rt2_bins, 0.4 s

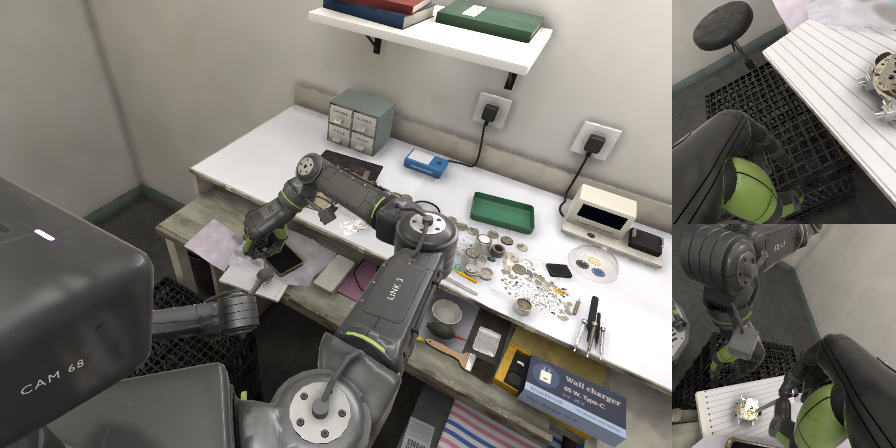R 506 -210 893, 0 11 -99, -22 97 11, 0, tips 18 37 106, 19 52 108, 7 45 63, -11 43 56, -22 42 51. L 448 -130 721, 9 -23 -97, -69 -72 11, 12, tips 15 -27 124, 15 -67 125, 6 -43 74, -10 -41 66, -22 -39 59. Camera -110 -171 1544, 71 -23 -67, -25 -97 7

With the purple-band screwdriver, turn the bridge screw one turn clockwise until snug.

0 128 128 129 128 128 133 255 128 128 128 128 128 128 128 128 128 128 128 128 128 128 128 128 128 128 128 128 128 222 128 128 128 128 128 128 128 128 128 128 128 128 128 128 128
